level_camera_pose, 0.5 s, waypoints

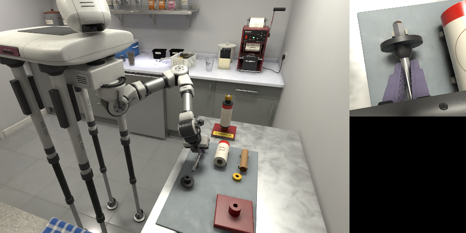R 123 648 783, 35 84 41, 92 -21 -34, 11. Base. Camera 687, -1 50 86, 100 1 0
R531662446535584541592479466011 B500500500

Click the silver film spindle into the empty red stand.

R531649444534586538591479465000
